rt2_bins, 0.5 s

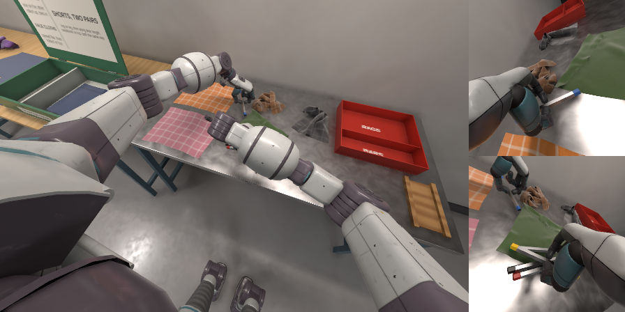R 596 181 41, 1 1 -100, 88 -47 0, 0, tips 24 42 133, 27 71 136, 9 56 79. L 885 298 26, 0 -1 -100, -51 86 0, 1, tips 24 -42 133, 27 -70 135, 9 -56 79. Base. Head 24 57. Camera 156 29 671, 49 22 -84, 41 -91 0

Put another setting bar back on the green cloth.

0 136 124 136 128 128 128 255 128 128 128 128 128 128 128 128 128 128 128 128 128 128 128 255 128 128 128 128 128 128 128 128 128 128 128 128 128 128
